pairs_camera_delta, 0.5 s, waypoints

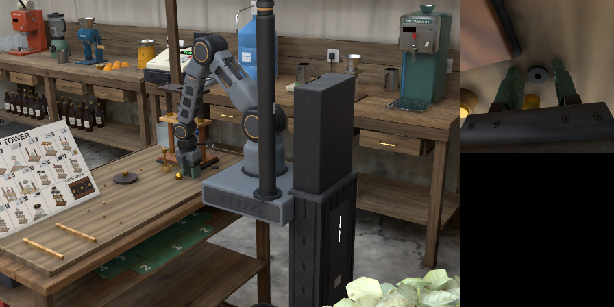R -151 76 2153, 10 91 41, 74 21 -64, 42. Base. Camera 833, -4 -94 -34

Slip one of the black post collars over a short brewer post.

position x=+0 y=+0 z=+0 rotation rx=+0.0 ry=+0.0 rz=+0.1 grip=-13 | base forward=+0 left=+0 turn_left=+0.0
